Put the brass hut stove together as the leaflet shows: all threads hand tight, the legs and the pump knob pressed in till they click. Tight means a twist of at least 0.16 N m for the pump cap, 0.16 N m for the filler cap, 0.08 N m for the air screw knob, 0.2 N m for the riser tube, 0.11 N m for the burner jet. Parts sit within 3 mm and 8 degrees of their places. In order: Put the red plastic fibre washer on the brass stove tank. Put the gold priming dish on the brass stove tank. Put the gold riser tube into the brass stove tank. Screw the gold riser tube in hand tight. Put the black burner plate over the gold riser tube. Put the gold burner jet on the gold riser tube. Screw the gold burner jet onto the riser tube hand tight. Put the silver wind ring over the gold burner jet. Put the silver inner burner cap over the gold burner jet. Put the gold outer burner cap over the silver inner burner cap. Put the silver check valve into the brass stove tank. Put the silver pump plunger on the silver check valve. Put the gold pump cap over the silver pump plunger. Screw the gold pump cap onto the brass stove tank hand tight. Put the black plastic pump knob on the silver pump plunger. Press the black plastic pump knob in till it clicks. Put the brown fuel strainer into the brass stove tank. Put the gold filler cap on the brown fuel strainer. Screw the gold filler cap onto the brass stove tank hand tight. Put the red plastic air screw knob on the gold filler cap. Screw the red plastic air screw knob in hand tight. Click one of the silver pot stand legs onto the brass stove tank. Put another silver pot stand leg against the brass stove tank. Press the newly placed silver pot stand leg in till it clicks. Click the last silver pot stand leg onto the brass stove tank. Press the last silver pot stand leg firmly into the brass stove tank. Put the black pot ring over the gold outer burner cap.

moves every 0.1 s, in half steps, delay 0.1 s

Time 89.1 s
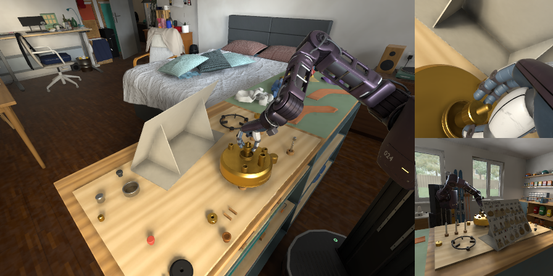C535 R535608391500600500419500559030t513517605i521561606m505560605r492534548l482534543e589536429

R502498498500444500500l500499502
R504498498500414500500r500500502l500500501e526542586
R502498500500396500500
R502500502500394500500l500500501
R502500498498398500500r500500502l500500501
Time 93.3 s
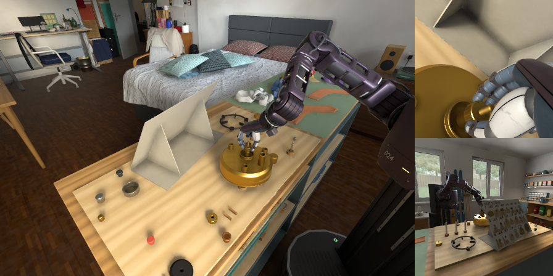C535 R535608391500600500420500560019t513523604i520555605m505556605r492535547l482534543e588537429

Rt500512497i499494499m500496499
Rt501500500i500500499m500500499r500499500l500499500
Rt500498500i500502500m500502500
Rt500496500i500504500m500504500
Ri500504500
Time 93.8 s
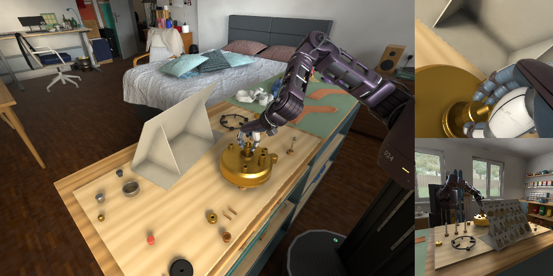C535 R535608391500600500420500560024t514520605i521557605m505557605r492534547l481534543e588537429

Rt499498500m500502500
hold
Rt499499500m500501500r500500503l501499502
R502500496500486500500i499501500r500499503l501499504
R502500498500464500500r500500506
R504498498500436500500m501501500r500500504
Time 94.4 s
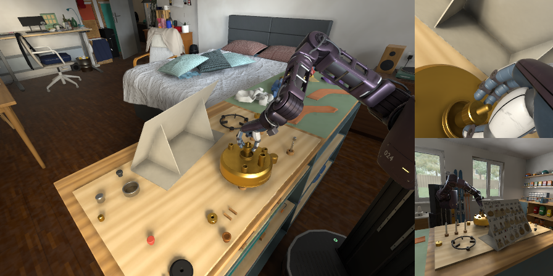C535 R535608391500600500417500556030t513518605i521560605m505560605r492534549l482533545e589537430

R504498498500408500500r500500503l500500501e530548588
R502498498500394500500r500500502l500500501
R500500502498396500500r500500502l500500501
R502500498498400500500l500500501
R502498496498402502500r500500501l500500501
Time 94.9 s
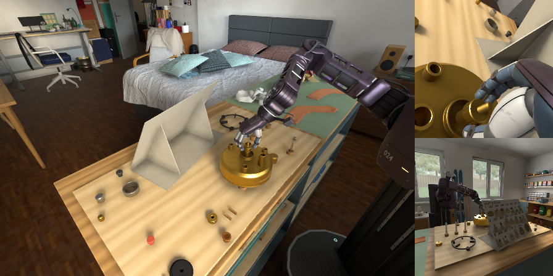C535 R535608391501600500402501481031t513518605i520561605m506561605r492534554l482533547e596546448

R500498498498408502500l500500501
R498498500500410502500l500500501
R500500500500406500500l501500501
R500500498500406500500
R502500496498408500500l500500501
